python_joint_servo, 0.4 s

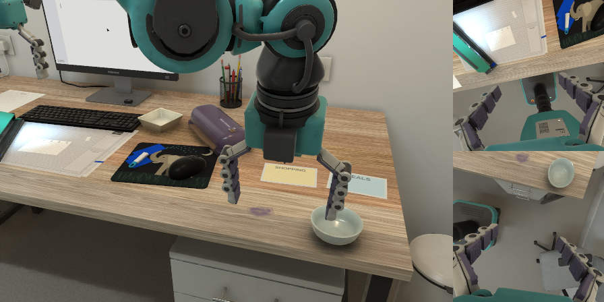R joints 65 21 139 9 86 -66, 261 -580 211, 17 0 -98, 0 -100 0, 116. L joints -15 21 126 0 90 15, 506 46 261, 0 0 -100, 0 -100 0, 116. Torso joints 182. Camera -147 -625 520, 84 25 -49, 28 -96 -1
right.servo_j([1.140, 0.364, 2.421, 0.162, 1.496, -1.146])
right.gripper.move(0.116)
left.servo_j([-0.268, 0.365, 2.197, 0.003, 1.567, 0.268])
left.gripper.move(0.116)
torso.move(0.182)

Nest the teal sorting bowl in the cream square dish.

right.servo_j([1.067, 0.599, 2.446, 0.318, 1.400, -1.094])
left.servo_j([-0.256, 0.354, 2.200, -0.001, 1.570, 0.256])
